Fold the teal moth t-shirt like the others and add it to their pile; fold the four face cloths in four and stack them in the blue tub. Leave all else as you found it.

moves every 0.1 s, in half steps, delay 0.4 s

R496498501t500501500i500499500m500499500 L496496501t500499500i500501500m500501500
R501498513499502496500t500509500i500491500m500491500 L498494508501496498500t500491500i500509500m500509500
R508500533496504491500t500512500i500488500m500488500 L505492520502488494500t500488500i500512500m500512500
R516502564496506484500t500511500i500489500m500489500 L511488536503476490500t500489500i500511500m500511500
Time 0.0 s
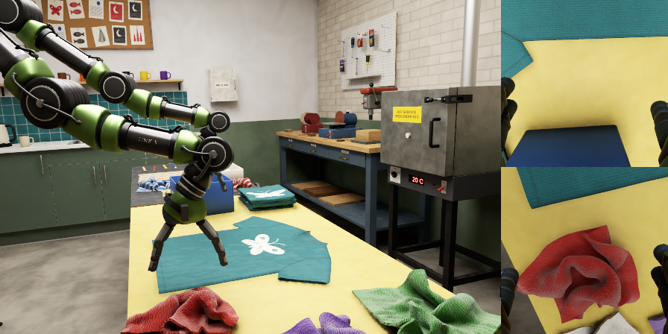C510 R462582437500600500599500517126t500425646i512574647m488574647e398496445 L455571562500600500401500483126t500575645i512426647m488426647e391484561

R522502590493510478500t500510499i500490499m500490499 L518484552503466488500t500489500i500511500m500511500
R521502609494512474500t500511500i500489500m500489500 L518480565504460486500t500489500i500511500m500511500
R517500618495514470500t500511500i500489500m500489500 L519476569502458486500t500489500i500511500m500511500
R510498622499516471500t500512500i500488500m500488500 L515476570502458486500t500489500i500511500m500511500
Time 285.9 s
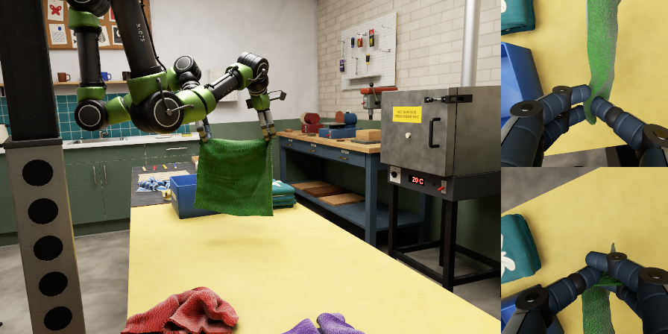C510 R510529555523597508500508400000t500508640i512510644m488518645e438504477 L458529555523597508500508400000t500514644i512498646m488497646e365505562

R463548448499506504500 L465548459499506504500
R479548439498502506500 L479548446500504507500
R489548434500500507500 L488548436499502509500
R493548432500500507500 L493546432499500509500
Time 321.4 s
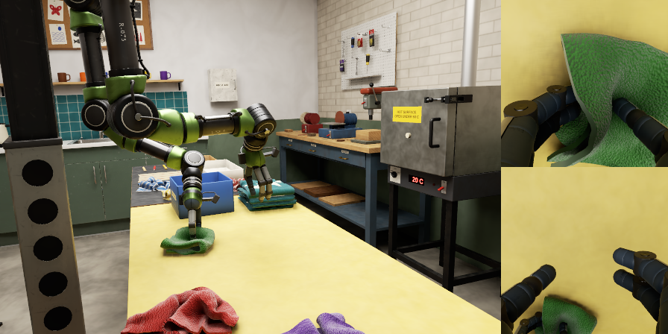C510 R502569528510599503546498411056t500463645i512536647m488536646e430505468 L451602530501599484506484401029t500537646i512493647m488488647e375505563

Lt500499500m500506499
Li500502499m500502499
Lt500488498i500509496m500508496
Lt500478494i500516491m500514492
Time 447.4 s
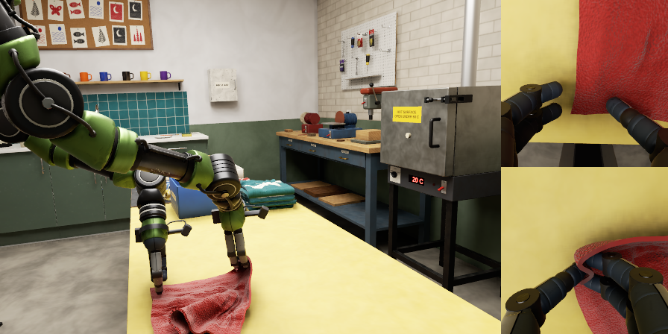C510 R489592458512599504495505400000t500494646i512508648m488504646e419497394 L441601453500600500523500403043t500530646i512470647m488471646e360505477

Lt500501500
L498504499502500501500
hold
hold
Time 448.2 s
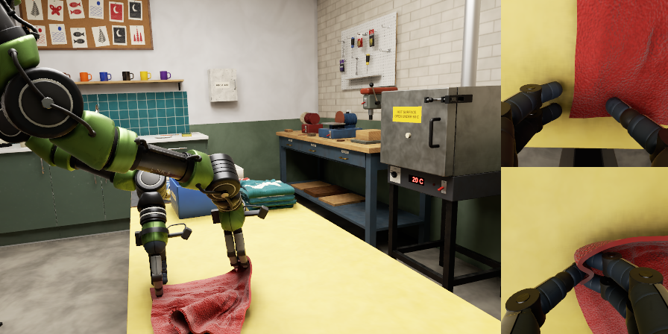C510 R489592458512599504495505400000t500494646i512508648m488504646e419497394 L441602453500600500523500403042t500530645i512470647m488471646e361505477

hold
Lt500496501
Lt500495500i500506500m500505500
Lt500495500i500506500m500505500
L497504503t500495500i500506500
Lt500495500i500506500m500505500
Lt500495500i500506500m500505500
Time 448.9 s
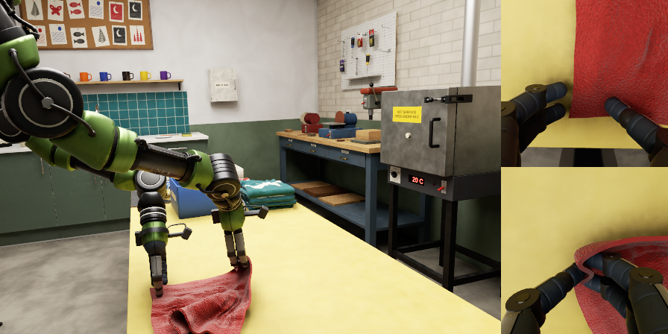C510 R489592458512599504495505400000t500494646i512508648m488504646e419497394 L441602453500600500522500403036t500528646i512475647m488475646e361505477

Lt500495500i500506500
Lt500495500i500506500m500505500
Lt500495500i500506499m500505500
Lt500495500i500507499
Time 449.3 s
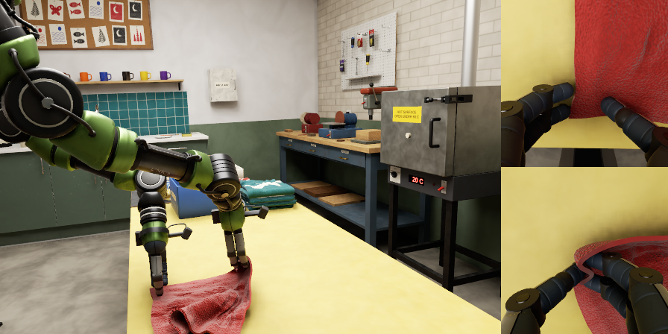C510 R489592458512599504495505400000t500494646i512508648m488504646e419497394 L441602453500600500523500403026t500524646i512482647m488480646e361505477

Lt500500499i500507499m500505500
Lt500501500m500505500
Li500506499m500505500
Li500506500m500505500
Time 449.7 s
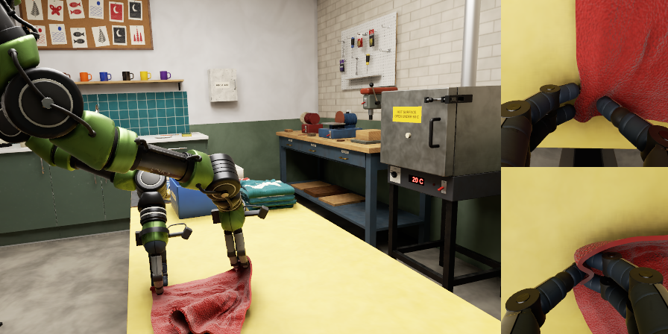C510 R489592458512599504495505400000t500494646i512508648m488504646e419497394 L441602453500600500523500403017t500520646i512487647m488485647e361505477

Li500506500m500505500
Li500507499m500505500
Li500507499m500505500
Lm500505500
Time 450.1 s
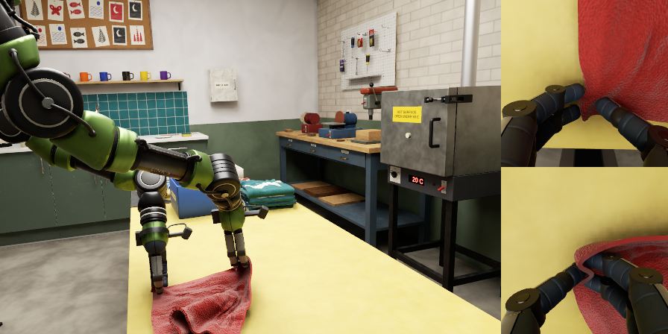C510 R489592458512599504495505400000t500494646i512508648m488504646e419497394 L441602453500600500523500403011t500519645i512492647m488491647e361505477

Lt500491497i500510495m500507497
Lt500481492i500517490m500513492
Lt500473487i500522487m500518489
Lt500477489
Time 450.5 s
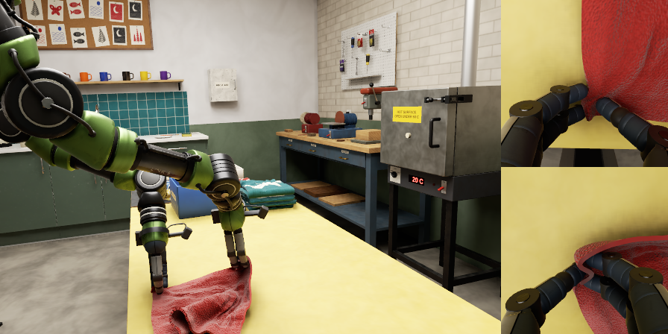C510 R489592458512599504495505400000t500494646i512508648m488504646e419497394 L441602453500600500523500403008t500520645i512495648m488496647e361505477

hold
hold
hold
hold
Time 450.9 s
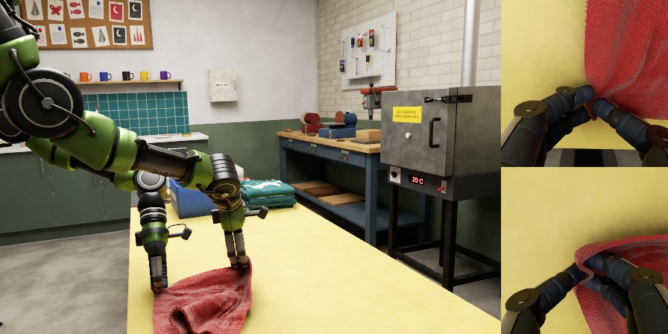C510 R489592458512599504495505400000t500494646i512508648m488504646e419497394 L441603453500600500523500403000t500515643i512501645m488501644e361505477

R502494501 L497488501501502498500
R506486500 L497470503501506496500
R511476500499500502500 L496448505502508494500
R512468498 L495432507503510493500
R510456497 L493424508503512493500
R507446498500498500500 L493422508503514493500
R503438497 L493420508504514495500
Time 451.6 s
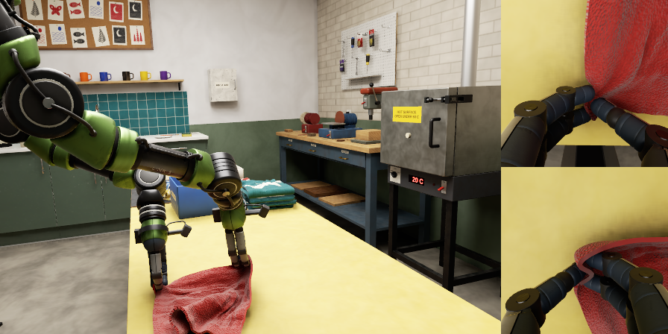C510 R490591458512599504495505400000t500494646i512508648m488504646e419497394 L441600453502600501521500402000t500515643i512501645m488501644e360505477

R501434496 L492422510504514495500
R501432496499498497500 L492420510504514495500
R501430498 L492422510502514494500
R501428498501496498500 L493420508501514496500
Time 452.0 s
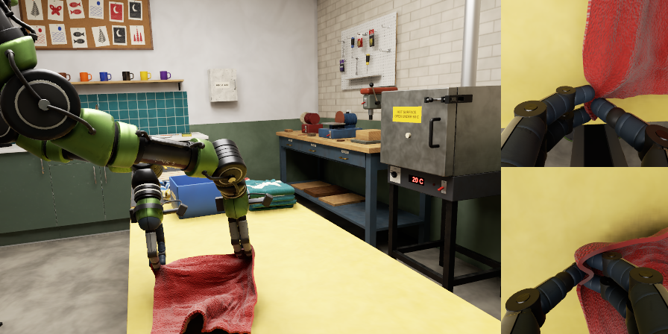C510 R491582458511599504496504400000t500494646i512508648m488504646e417498392 L440586455507600502513501401000t500514643i512501645m488501644e351505477

R499428497 L493420508503514497500
R500428496501498498500 L491420507503512497500
R498426493 L491420505504510495500
R499422491500502494500 L490420503503508493500
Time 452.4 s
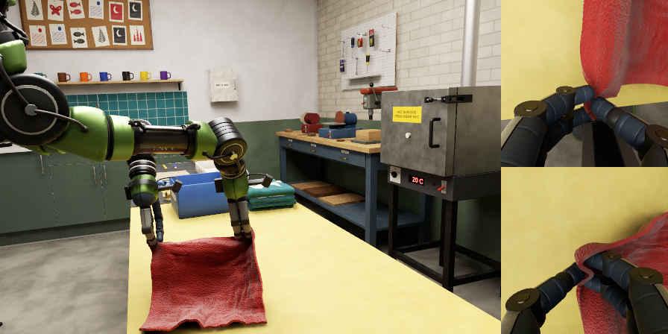C510 R492572457511599504496504400000t500494646i512508648m488504646e415499390 L440574457510599503506502400000t500514643i512501645m488501644e348505478

R497422490503502493500 L492420499503508493500
R496422488504504491500 L491422496503506493500
R494420487504504491500 L491422496505506493500
R495420485504506491500 L491422496505506493500
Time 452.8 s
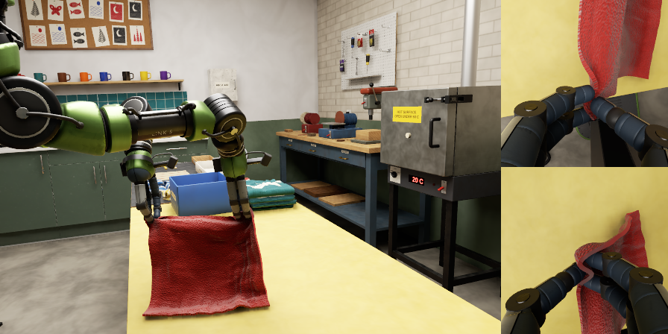C510 R491560457512599504498505400000t500494646i512508648m488504646e413500388 L439560458513599504499504400000t500514643i512501645m488501644e346505478

R495420485504506491500 L491422494505506493500
R497426486504506491500 L491426494503504493500
R496434488503504493500 L491434494503504493500
R497448490502504494500 L493448495502504494500
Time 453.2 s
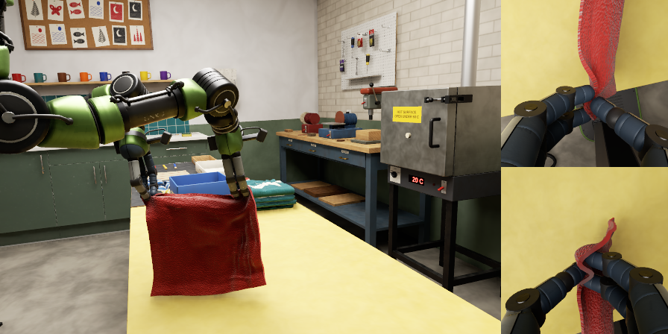C510 R491547455517598506496507400000t500494646i512508648m488504646e410502386 L438547458517598506496506400000t500514643i512501645m488501644e344505478

R498462493500502494500 L494462498
R500478496 L496478499501502498500
hold
R501496498
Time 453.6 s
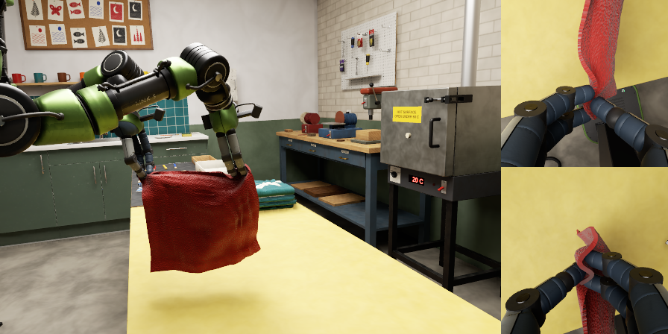C510 R490535453521597507493509401000t500494646i512508648m488504646e407502384 L437535457522597507493509401000t500514643i512501645m488501644e343505478

hold
hold
hold
hold
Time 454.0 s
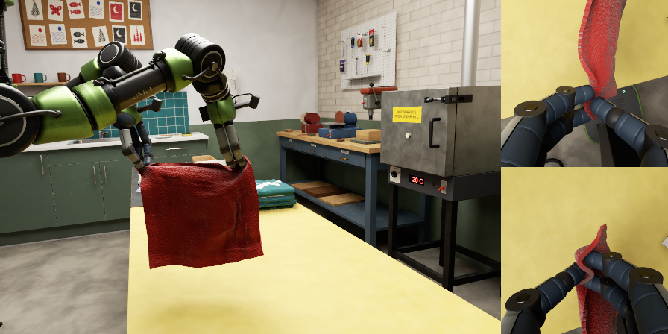C510 R490531452523597507493509401000t500494646i512508648m488504646e407503384 L437531457523597507492509401000t500514643i512501645m488501644e344505478

hold
hold
hold
hold
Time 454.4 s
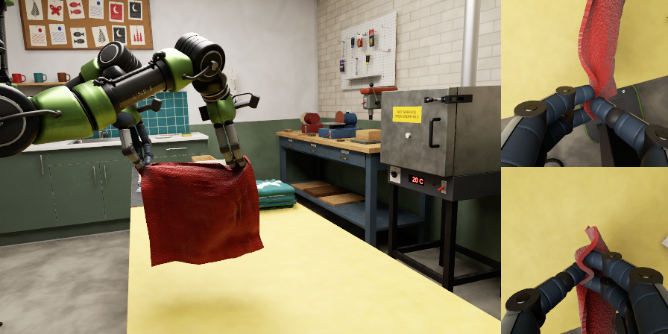C510 R490531452523597507493509401000t500494646i512508648m488504646e407503384 L437531457523597507492509401000t500514643i512501645m488501644e344505478

hold
hold
hold
hold
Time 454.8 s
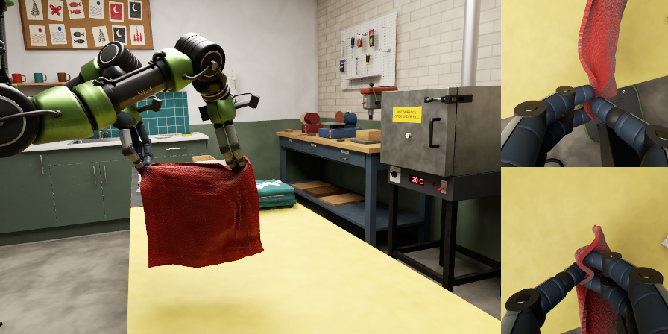C510 R490531452523597507493509401000t500494646i512508648m488504646e407503384 L437531457523597507492509401000t500514643i512501645m488501644e344505478

hold
hold
hold
hold
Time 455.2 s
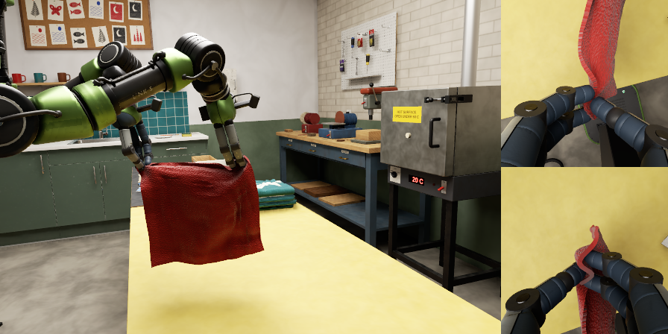C510 R490531452523597507493509401000t500494646i512508648m488504646e407503384 L437531457523597507492509401000t500514643i512501645m488501644e344505478

hold
hold
hold
hold
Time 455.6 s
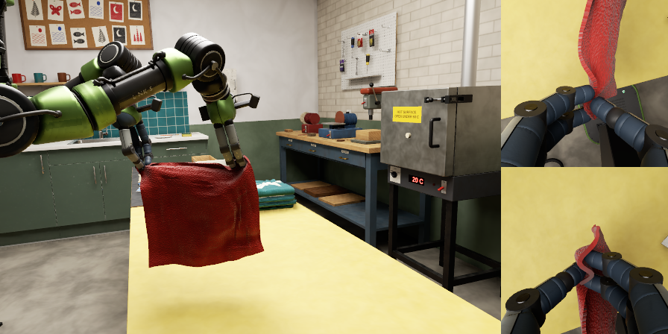C510 R490531452523597507493509401000t500494646i512508648m488504646e407503384 L437531457523597507492509401000t500514643i512501645m488501644e344505478

hold
hold
B501501500
B505505502
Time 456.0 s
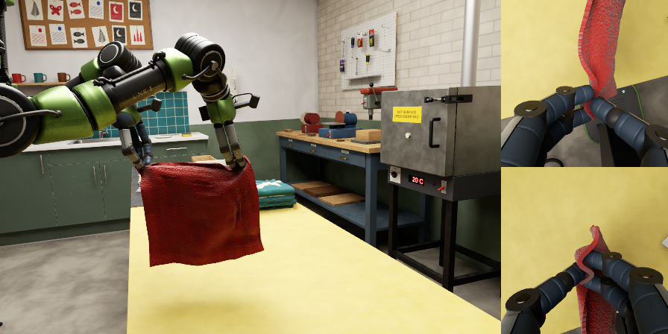C510 R490531452523597507493509401000t500494646i512508648m488504646e407503384 L437531457523597507492509401000t500514643i512501645m488501644e344505478

B512513506
R502500505500500500500 B519521510
B526528514
L502504512 B532535517
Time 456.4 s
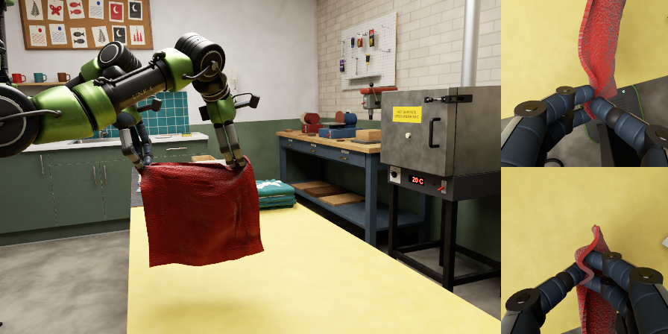C510 R490531452523597507493509401000t500494646i512508648m488504646e407503384 L437531457523597507492509401000t500514643i512501645m488501644e344505478

B537541519
R505502504 B540545521
B543548523
B545551524
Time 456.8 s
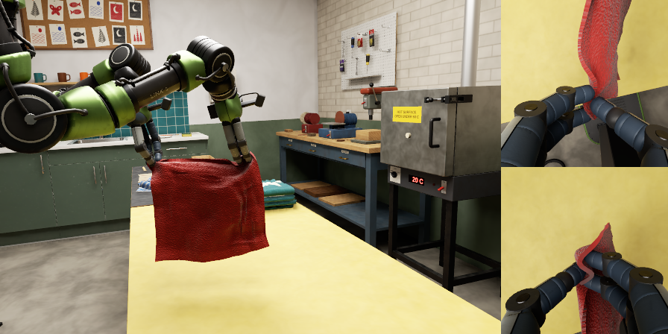C510 R494531468523597508496510401000t500494646i512508648m488504646e412502395 L441531471523597508496510401000t500514643i512501645m488501644e347505488

B546552525
B545551525
B544549524
B541546522
